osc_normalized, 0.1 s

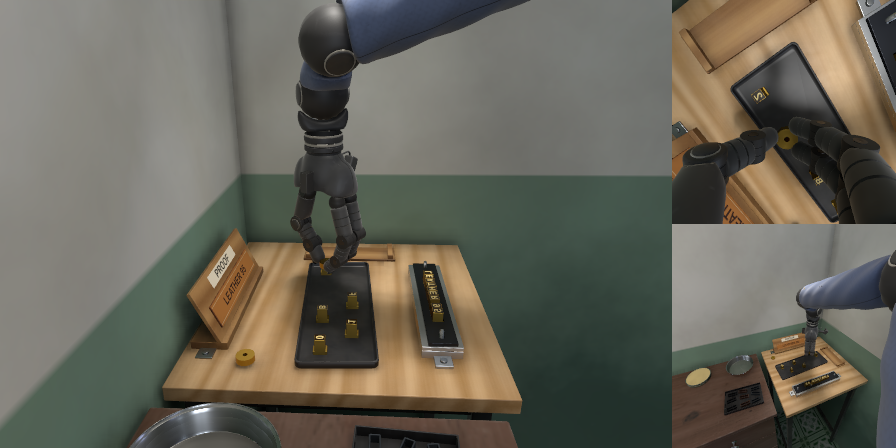R 978 -230 68, 1 -1 -100, -100 3 -1, 13, tips 0 -18 177, 15 15 178, -15 20 178. Base. Camera 530 341 406, 56 -75 -36, -80 -59 -1

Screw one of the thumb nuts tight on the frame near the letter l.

[-0.099, -0.102, 0.002, 0.003, 0.002, 0.279, 1.00, 0.000, 0.000, 0.000, 0.000, 0.000, 0.000, 0.000, 0.000, 0.000, 0.000, 0.000, 0.000]
